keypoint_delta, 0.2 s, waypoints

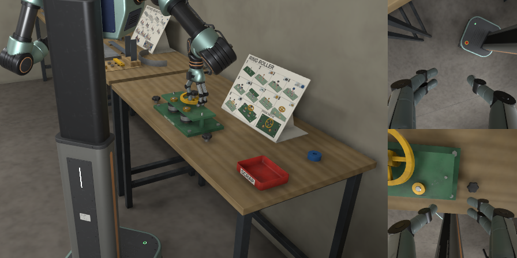R 25 664 1602, 0 100 0, 60 0 -80, 56, tips 0 -37 145, 12 35 147, -12 36 146. L -541 646 1811, 0 100 0, 5 0 -100, 55, tips 0 37 145, 12 -35 147, -12 -36 147. Base. Camera 1687, 1 45 89, 100 -3 0

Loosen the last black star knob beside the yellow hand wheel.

R499500500501500500501500500t500500500i500500500m500500500 L500500500499500496499500505t500501500i500499500m500500500 B516479567
